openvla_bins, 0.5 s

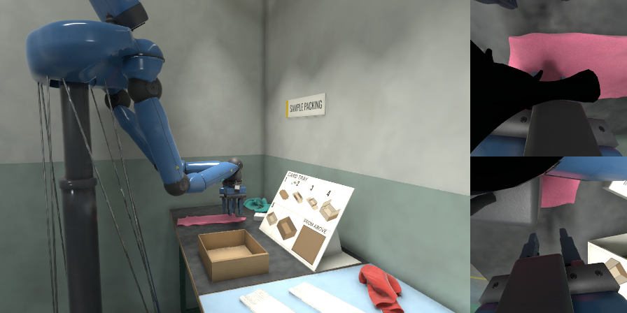R 0 263 1323, 1 99 11, 96 -4 29, 40. L -30 277 1438, 0 100 10, -100 0 0, 40. Base. Camera 462, -1 -100 -10

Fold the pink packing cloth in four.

128 134 129 128 128 128 108 128 134 128 128 128 128 108 128 128 128
